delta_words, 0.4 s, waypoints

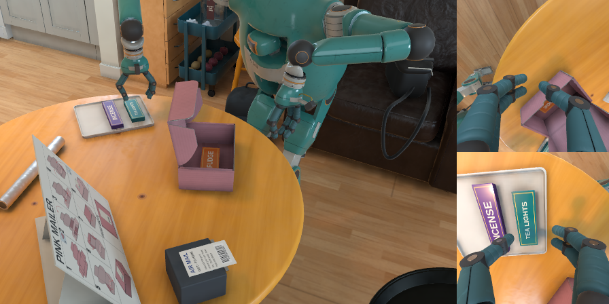R -273 891 1484, 0 100 1, 93 -1 36, 61, tips 0 -40 145, 12 38 146, -12 38 146. L 177 810 1171, -15 98 -14, -74 -21 -64, 19, tips 0 18 145, 12 -17 147, -12 -17 147. Base. Camera 970, 2 60 80, 100 -4 0

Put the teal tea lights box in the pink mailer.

R left 10 down 15 away 4 ccw 2 tipleft 1 open 1t500500500i500500500m500500500 L right 0 close 1t500500500i500499500m500500500 B500500500
